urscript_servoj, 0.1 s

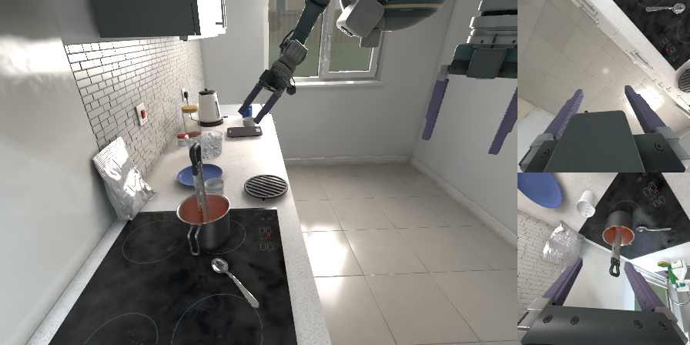R joints 0 32 -33 119 -12 -77 56, 365 -223 343, 67 -22 -71, 24 97 -7, 80. L joints 62 47 -60 76 70 -93 23, 397 295 405, 0 0 -100, 0 -100 0, 80. Torso joints 999. Camera 907 330 565, -63 -61 -48, -68 73 -2
servoj([-0.0008, 0.5586, -0.5826, 2.0757, -0.2134, -1.3370, 0.9763]) # right
rq_move(0) # right
servoj([1.0767, 0.8232, -1.0540, 1.3206, 1.2168, -1.6195, 0.4022]) # left
rq_move(0) # left
set_torso([0.999])

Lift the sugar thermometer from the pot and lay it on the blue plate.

servoj([0.0512, 0.4354, -0.6346, 1.9084, -0.4588, -1.2201, 1.0742]) # right
servoj([1.0769, 0.8233, -1.0535, 1.3195, 1.2178, -1.6197, 0.4010]) # left
